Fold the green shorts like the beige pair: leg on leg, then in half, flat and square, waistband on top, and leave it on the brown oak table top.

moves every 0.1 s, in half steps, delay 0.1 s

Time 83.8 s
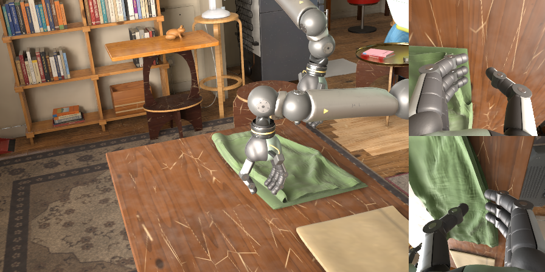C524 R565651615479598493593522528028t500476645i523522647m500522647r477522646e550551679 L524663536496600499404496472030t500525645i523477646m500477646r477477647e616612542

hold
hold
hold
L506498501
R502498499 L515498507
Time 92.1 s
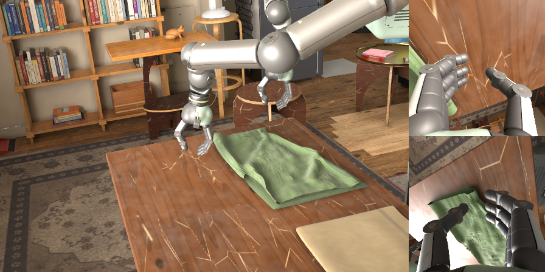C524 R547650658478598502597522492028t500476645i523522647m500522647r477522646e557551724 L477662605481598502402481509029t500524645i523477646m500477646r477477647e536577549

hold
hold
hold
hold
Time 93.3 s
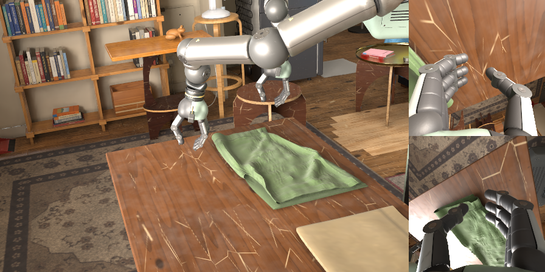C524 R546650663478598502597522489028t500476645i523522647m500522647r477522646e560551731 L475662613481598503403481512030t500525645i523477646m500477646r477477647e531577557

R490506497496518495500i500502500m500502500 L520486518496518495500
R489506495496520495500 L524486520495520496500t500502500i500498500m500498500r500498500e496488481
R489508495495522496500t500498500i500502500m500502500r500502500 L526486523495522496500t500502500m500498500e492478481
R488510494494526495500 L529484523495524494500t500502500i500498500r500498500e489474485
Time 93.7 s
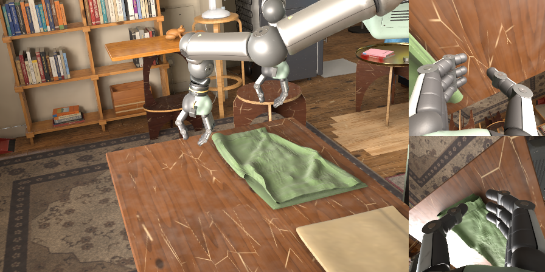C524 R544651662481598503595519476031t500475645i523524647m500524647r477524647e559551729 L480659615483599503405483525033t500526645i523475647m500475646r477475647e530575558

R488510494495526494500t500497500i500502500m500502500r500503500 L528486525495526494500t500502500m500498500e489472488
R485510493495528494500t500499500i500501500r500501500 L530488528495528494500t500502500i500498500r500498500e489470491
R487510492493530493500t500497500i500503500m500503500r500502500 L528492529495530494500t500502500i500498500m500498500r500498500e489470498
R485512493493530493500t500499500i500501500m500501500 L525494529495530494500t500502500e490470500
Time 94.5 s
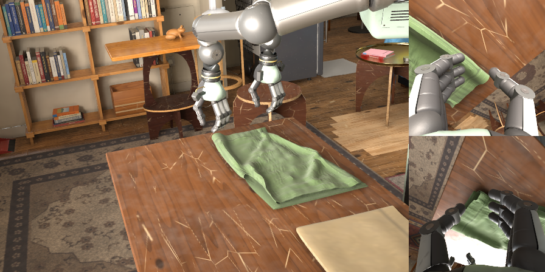C524 R540654658491600501578508438040t500471645i523528647m500528647r477528647e556555726 L493653626493600501423494563041t500530645i523471647m500471646r477471647e526563566

R484516494493532493500t500497500i500503500m500503500r500503500 L516510533495530494500t500503500i500498500m500497500r500498500e495472521
R484516494494530492500t500499500i500501500m500501500r500501500 L513512532495530494500t500502500m500498500e498478524
R484516494495530494500t500497500i500503500m500503500r500503500 L509514533494530495500t500503500i500498500m500497500r500498500e501486529
R485518493494528495500t500499500i500501500m500501500r500501500 L505518531494530495500t500502500m500499500
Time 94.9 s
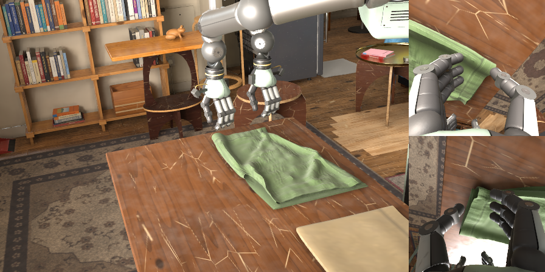C524 R536657656497600498561501421044t500469645i523530647m500530647r477530647e556557724 L497654633497600498439500579046t500532645i523469647m500469646r477469647e526557576

R485518493494526495500t500496500i500503500m500503500r500503500 L504520529495528494500t500503500i500497500m500498500r500497500
R485516496495526494500t500498500i500501500m500501500r500501500 L504520529495524494500t500502500i500498500r500498500
R486516495496524495500t500496500i500503500m500503500r500503500 L500522527495522496500t500503500i500497500m500497500r500497500e507490530
R486516495495520496500t500499500i500501500m500501500r500501500 L499524526495522496500t500502500i500498500m500498500r500498500e508486529
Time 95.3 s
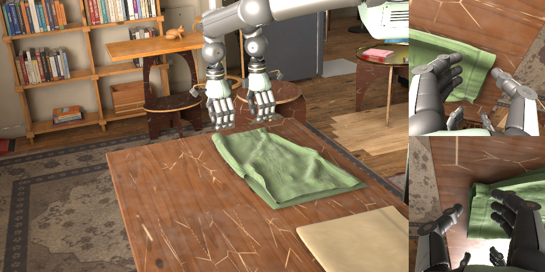C524 R534660654500600495543495410048t500466645i523532647m500532647r477532647e556560723 L499658638501600495457505590050t500535645i523467647m500467646r477467647e529558587

R489514498495518496500t500497500i500503500m500503500r500503500 L496522522498518497500t500502500i500498500m500497500r500498500e504494519
R490512500498516497500 L495522521498514497500t500502500m500498500
R493508500499510498500 L495514514499508498500
Li500499500r500499500
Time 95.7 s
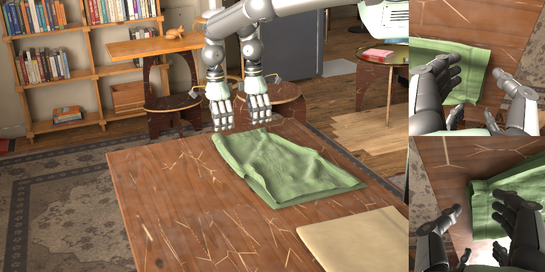C524 R531662653502600492529492405053t500464645i523535647m500535647r477534647e556563722 L500662643502600492470508595054t500537645i523465647m500465646r477465647e533557597

Rt500499500i500501500m500501500r500501500
L495506504
hold
hold
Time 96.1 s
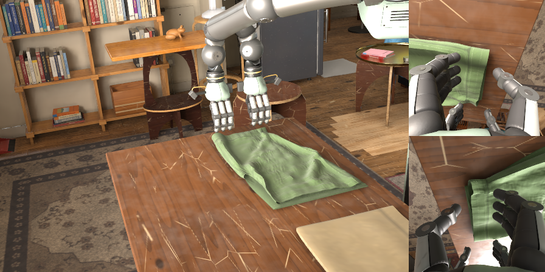C524 R531662653502600492528491404055t500463645i523536647m500536647r477536647e556563722 L500662643502600492472508596055t500537645i523464647m500464646r477464647e533558598

R497504502 L495506506
R495506504 L493508507
R495508504 L491510509
hold
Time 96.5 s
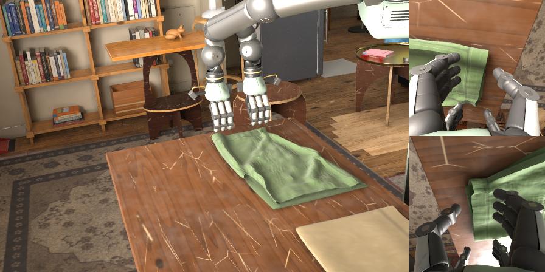C524 R531662653502600492528492404055t500463645i523536647m500536647r477536647e556563722 L499662643502600492471508596055t500537645i523464647m500464646r477464647e534558598

R498504504
hold
hold
R498512501 L494514502
R497520500 L494522502
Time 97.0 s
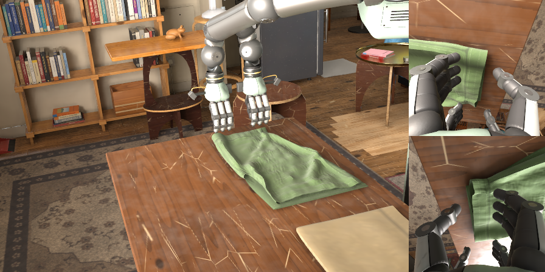C524 R531663653502600492528491404055t500463645i523536647m500536647r477536647e556563722 L499663644502600492471508596055t500537645i523464647m500464646r477464647e534558599

R499526498 L497530502
R499528498 L497532502
R499530498 L496534501
R499532498 L496536501
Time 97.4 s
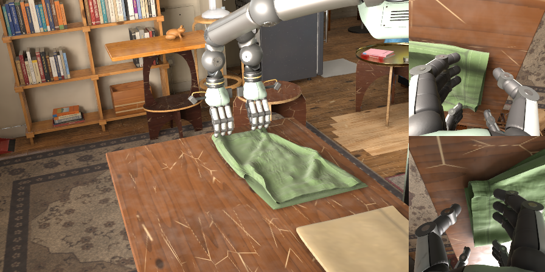C524 R531667653502600492528491404055t500463645i523536647m500536647r477536647e556566721 L499667643502600492471508595055t500537645i523464647m500464646r477464647e536561600

R499532498 L495536504
R499530498 L495534504
R500526500 L494530502
R500522500 L494526502e493514480
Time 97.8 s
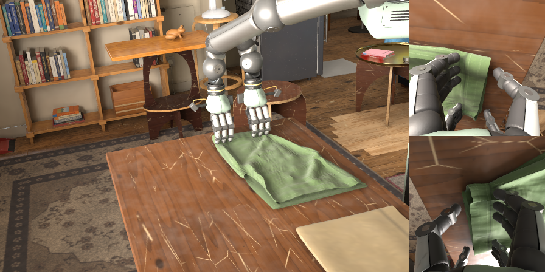C524 R531673652502600492528491404055t500463645i523536647m500536647r477536647e556569719 L500673643502600492471508595055t500537645i523464647m500464646r477464647e538566602

R499516498 L495520504
Rt500499500
hold
hold
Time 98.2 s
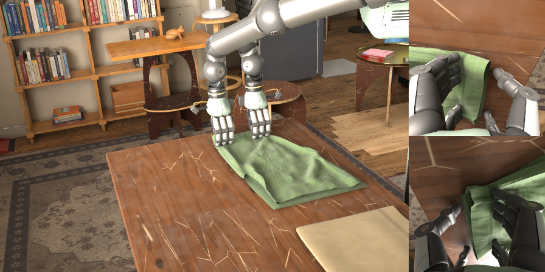C524 R531674651502600493528493404055t500462645i523536647m500536647r477536647e556570718 L500675642502600493471508595056t500537645i523464646m500464646r477464647e540568603

Rt500501501i500499500m500499500r500499500 L494514502t500499500r500501500
R499514498496498498500t500504500i500498500m500498500r500498500 L496514501t500496500i500502500m500502500r500502500
R500514497t500508500i500496500m500496500r500496500 L494516499496500498500t500492500i500504500m500504500r500504500
R499514496494500499500 L496516498
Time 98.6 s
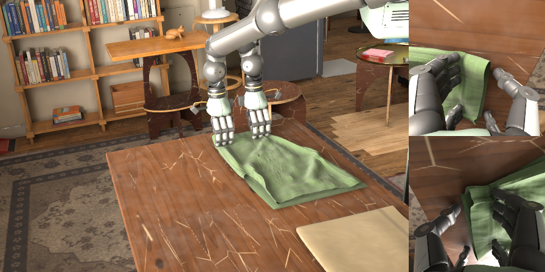C524 R531674651502600493528493404055t500462644i523535647m500535647r477535646e556570718 L500675642502600493471507596055t500537644i523464646m500464646r477465647e539568603

R501514494t500511499i500495499m500495499r500495499 L498516497t500489498i500505499m500505499r500505499
R501514494493500497500t500509499 L496516495496500498500t500492499i500504500m500504500
R503514493t500511498i500495499m500495499r500495499 Lt500490499i500505500m500506500r500506500
R502514496t500511499i500495500m500495500r500496500 L496514498494500499500t500491499i500505500m500506500r500506500
